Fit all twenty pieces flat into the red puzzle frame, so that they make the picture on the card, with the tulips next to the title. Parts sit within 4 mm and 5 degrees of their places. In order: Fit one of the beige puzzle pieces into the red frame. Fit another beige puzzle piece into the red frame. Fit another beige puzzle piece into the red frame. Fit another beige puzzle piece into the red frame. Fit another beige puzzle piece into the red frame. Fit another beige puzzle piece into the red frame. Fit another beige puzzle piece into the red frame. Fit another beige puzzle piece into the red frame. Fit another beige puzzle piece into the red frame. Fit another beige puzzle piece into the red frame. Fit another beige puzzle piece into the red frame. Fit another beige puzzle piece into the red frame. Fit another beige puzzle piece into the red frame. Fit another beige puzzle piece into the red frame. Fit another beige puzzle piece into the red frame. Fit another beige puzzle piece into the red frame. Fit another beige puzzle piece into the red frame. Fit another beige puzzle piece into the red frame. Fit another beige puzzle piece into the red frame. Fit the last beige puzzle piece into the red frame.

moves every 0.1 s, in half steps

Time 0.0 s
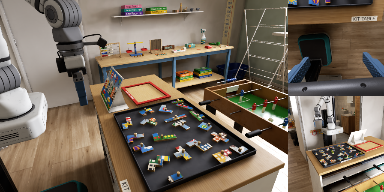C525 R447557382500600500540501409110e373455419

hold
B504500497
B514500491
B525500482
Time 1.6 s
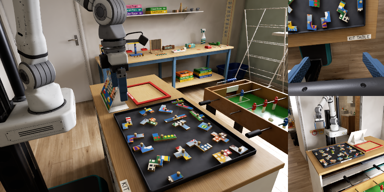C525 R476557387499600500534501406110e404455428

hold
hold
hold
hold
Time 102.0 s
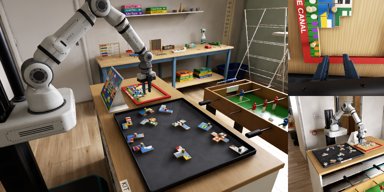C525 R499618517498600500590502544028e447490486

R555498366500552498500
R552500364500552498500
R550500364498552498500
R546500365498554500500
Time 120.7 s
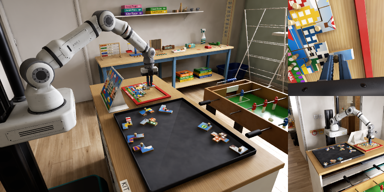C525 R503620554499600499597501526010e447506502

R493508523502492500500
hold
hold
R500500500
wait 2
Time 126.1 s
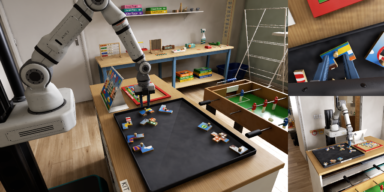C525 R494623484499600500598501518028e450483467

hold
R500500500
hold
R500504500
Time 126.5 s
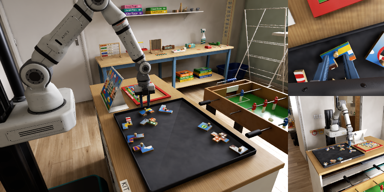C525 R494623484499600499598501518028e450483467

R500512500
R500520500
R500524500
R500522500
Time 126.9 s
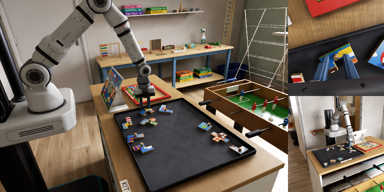C525 R494627484499600499598501518028e452486468

R500516500
R500510500
hold
R500500500
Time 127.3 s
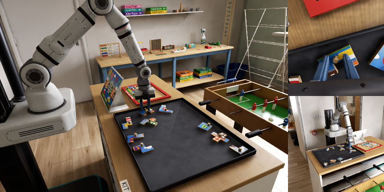C525 R494629484499600499598501518028e453488469

R500498500500500500472
hold
hold
hold
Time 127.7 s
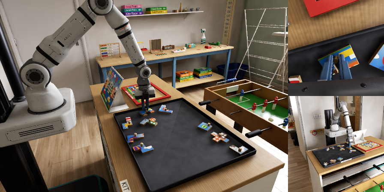C525 R494629484499600499598501518011e453487469

hold
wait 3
R500492500
R498482500
R498468500
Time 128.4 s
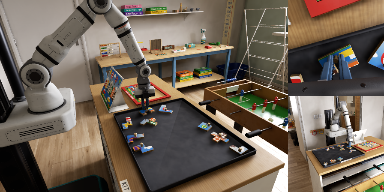C525 R494626484499600499598501518010e452486468

R500460502500498500500
R505454507500492500500
R508456517500482500500
R516464532500468500500
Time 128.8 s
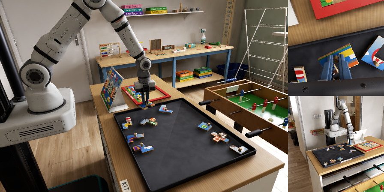C525 R495619485499600500597501524010e448481467

R521476548500454500500
R520488560500440500500
R515494569500432500500
R507498570500428500500
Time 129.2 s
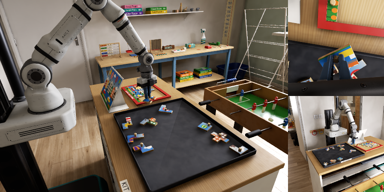C525 R499615498499600499577501564010e447483473

R499500571500428500500
R489502568502428500500
R481506567502428500500
R472510564500430500500
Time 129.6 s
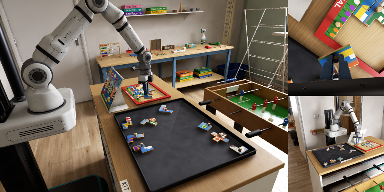C525 R496616512500600499536501593010e446485480

R466514559500434500500
R466516549500446500500
R471514536502460500500
R481512521500474502500
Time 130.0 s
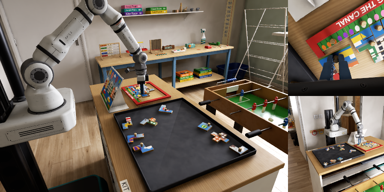C525 R490619521500600500501500600010e443487487

R489508510500486500500
R496504503500496500500
R498500502
hold
R500500500
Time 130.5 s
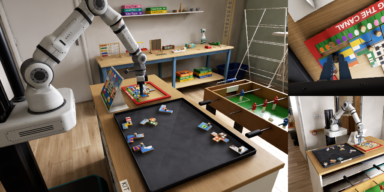C525 R489620522500600499498501600010e443488488

hold
R500502500
R500506502
R500510502
R500510502
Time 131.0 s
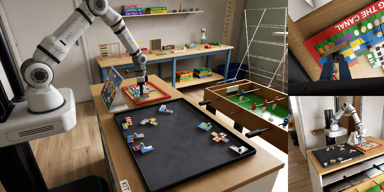C525 R489621522500600499498501600010e443488489

R500510500
R500512500
R500512500
R500512500
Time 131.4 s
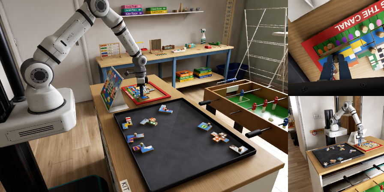C525 R489624522500600499498501600010e444490489

R500510500
R500508500
R500506500
R500506500
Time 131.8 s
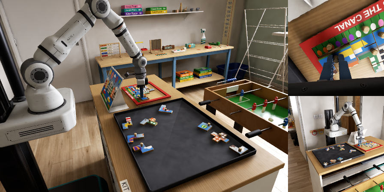C525 R489626522500600499498501600010e445491490

R498506498
R498506498
R498508498
R498508500
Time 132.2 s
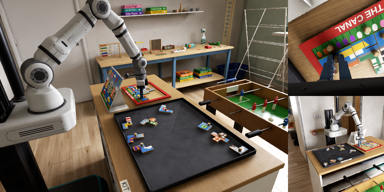C525 R489627522500600499498501600010e446492490

R500506500
R500502500
hold
hold
R500500500500500500510
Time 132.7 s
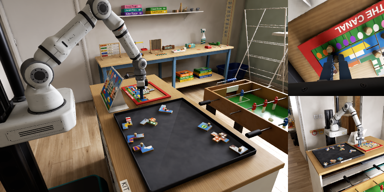C525 R489628522500600499498501600010e446493491

R500500500500500500509
hold
hold
R500496500
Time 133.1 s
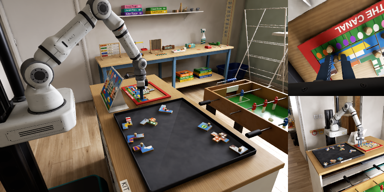C525 R489628522500600499498501600019e446493491

R500490500
R500482500
R500472498
R503466494500504500500
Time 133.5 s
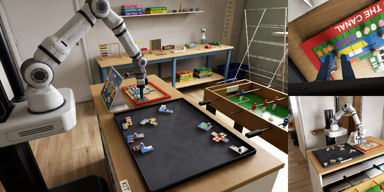C525 R489625522500600499498501600019e445491490

R510464487500512500500
R520468471500526500509
R532474451500544498500
R541484432500560498500
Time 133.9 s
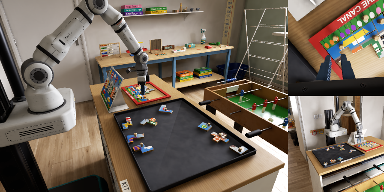C525 R493618517500600499515501599020e444486484

R546492421500574498500
R543498416497580496500
R535500415497584496500
R523500418497584496500
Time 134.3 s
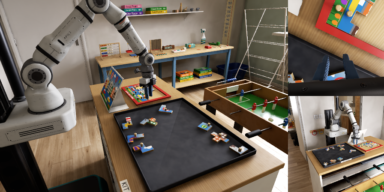C525 R501618500502600498564501577028e448485476

R515498419498584498500
R505500421496584499500
R496500422496584499500
R486500425496584499500
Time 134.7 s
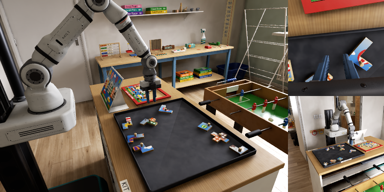C525 R503618484501600495596501528028e450484468

R476500429496584499500
R469500432496584501500
R459500433496584501500
R449500434498584500500
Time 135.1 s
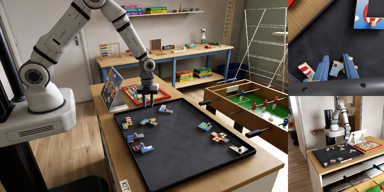C525 R497618470497600493595500469028e449481461

R439502436498584502500
R431508441498582502500
R424514446496580503500
R425516452496572503500
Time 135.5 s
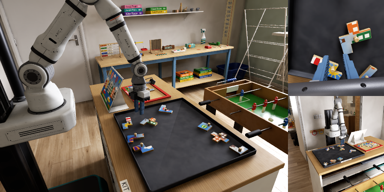C525 R486619459493600494568500427028e447477454

R436516460498558502500
R454516474500540502500
R472512486500522502500
R485508494500510502500
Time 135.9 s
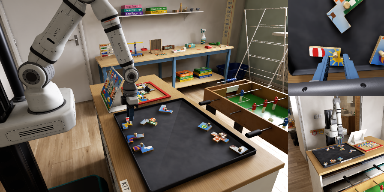C525 R474622452490599496536500407028e447476450

hold
hold
hold
R498506500
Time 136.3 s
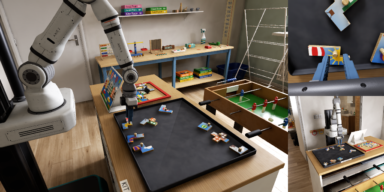C525 R473623451489599497534500406028e447477450

R496516501
R496522501
R498524500
R500520500
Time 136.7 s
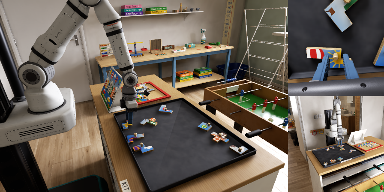C525 R472627451489599497534500406028e450479450

R500514500
hold
R500502500
hold
R500500500500502500472
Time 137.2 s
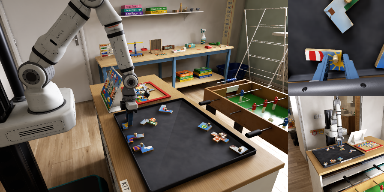C525 R472628451489599497534500406028e451481450

hold
R500498500500500500500
hold
R500500500
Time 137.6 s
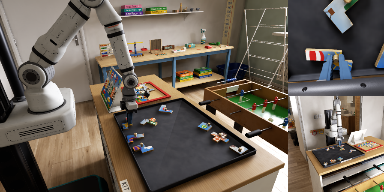C525 R473628452489599497534500406011e451481450

hold
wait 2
R500492500
R500482500
R500470500
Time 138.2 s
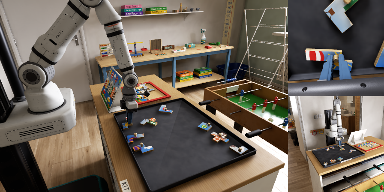C525 R473627452489599497534500406010e450480450

R500462502
R505456507
R510458517
R520466532
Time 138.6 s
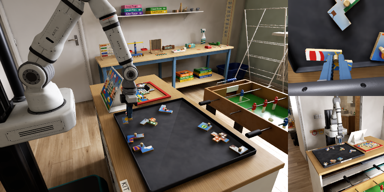C525 R473620452490599497534500406010e444474450

R532476546
R538488559
R544496569
R542500573
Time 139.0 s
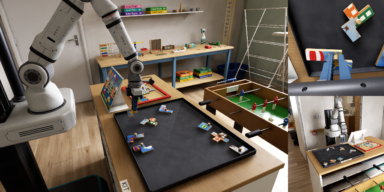C525 R481616464489599496534500406010e444475457

R542500573
R538500572
R538498574502498500500
R534498574500490500500
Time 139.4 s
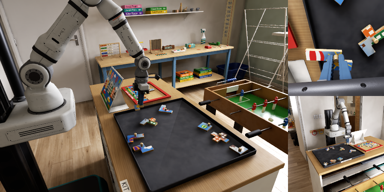C525 R489616479489599496535500406010e446479465

R532498574500480500500
R530500575500462500500
R528500575502446500500
R526500575502432500500
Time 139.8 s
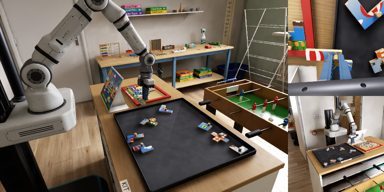C525 R494616492490599494552500414010e448484473

R525500577500424498500
R523500578500418498500
R519498578500418500500
R516498577502418500500
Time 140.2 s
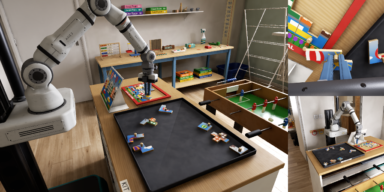C525 R499616510495599490591500460010e448489483

R515500579502418500500
R515500579500418500500
R513500579500418500500
R509500580502418500500
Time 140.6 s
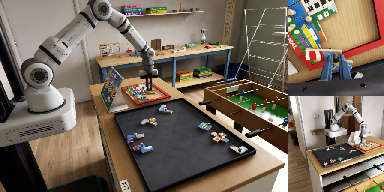C525 R502616526501599489599501516010e447494491

R507498580502418498500
R505498580502418498500
R503498580500418500500
R501500581500418500500
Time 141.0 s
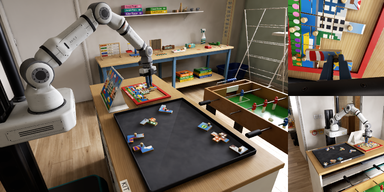C525 R503616542506599492574501568010e445499499

R499500581500418500500
R495500581502418500500
R495498583502418500500
R493502584500418500500
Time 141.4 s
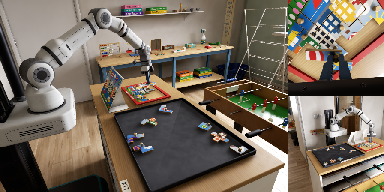C525 R502616559509600497525500597010e443504505

R489506584500418500500
R489510580500420500500
R488512574500424500500
R488514562500438500500
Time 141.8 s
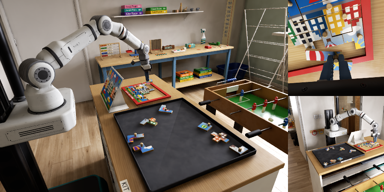C525 R500617573510600502476501597010e441513512

R491516550502452500500
R494512529502470502500
R496508515500486502500
R499504504500496500500
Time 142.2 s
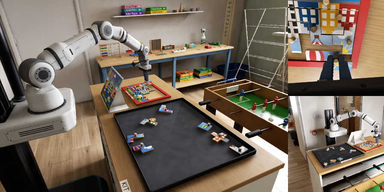C525 R498620582508600505448500585010e441519515

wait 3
R500498500
hold
hold
R500498500
hold
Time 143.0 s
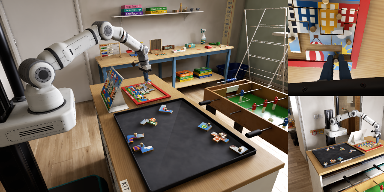C525 R498620583508600505448500585010e441519515

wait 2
R498502500
R498506500
R498510502
R500510502
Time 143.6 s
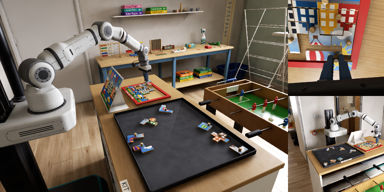C525 R498621583508600505448500585010e441520516

R500512500
R500512500
R500512500
R500510500
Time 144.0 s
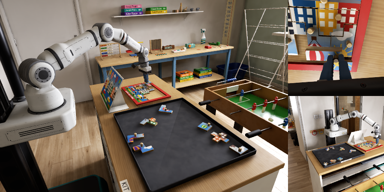C525 R498624583508600505448500585010e441522516

R500510498
R500508498
R500506500
R500506500
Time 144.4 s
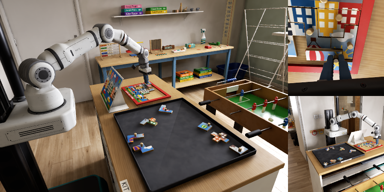C525 R498626583508600505448500585010e442522516

R498506500
R498506502
R498506502
R500508502
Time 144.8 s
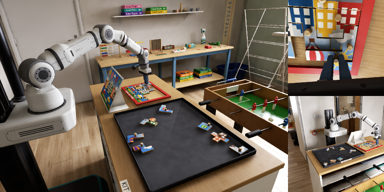C525 R498627583508600505448500585010e442524517

R500506500
hold
hold
hold
R500500500500502500510
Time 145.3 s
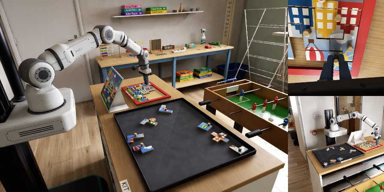C525 R498628583508600505448500585010e442524517

R500500500500502500509
hold
hold
hold
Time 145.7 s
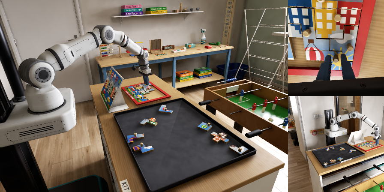C525 R498628583508600505448500586019e442524517

hold
R500494500
R500488500
R500480500
R498472498
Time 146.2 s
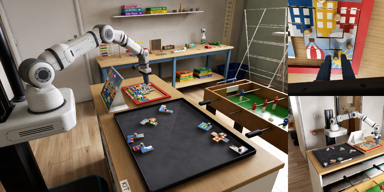C525 R498626583508600505448500586019e442523517

R499466490500502500500
R499464478500506500500
R500466456500514500509
R500474427500522502500
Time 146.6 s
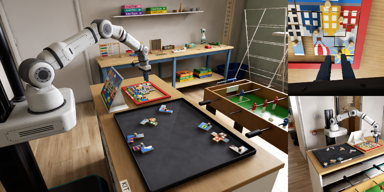C525 R498619579508600504452500588020e441515514

R501484399498532502500
R500492379498538502500
R499498371499540504500
R500500367499542504500
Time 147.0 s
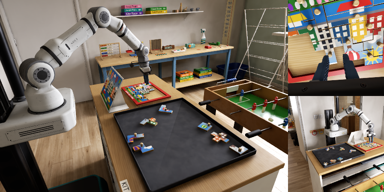C525 R498617556508600502475500597028e442501503

R500500365499542504500
R500500365499542504500
R498500367499542504500
R500500367498542502500
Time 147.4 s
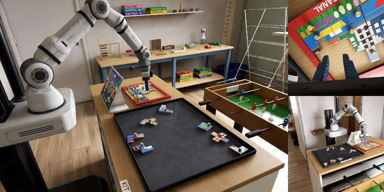C525 R499617532505600500501500600028e444491490

R500500365498542502500
R500498365501542504500
R500500365501542504500
R500500367501542504500
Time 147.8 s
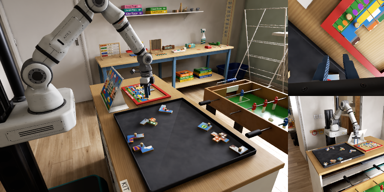C525 R499617502503600499534500594028e447484476

R498502367498542502500
R500504367500542502500
R500510367500542502500
R501514371501540504500
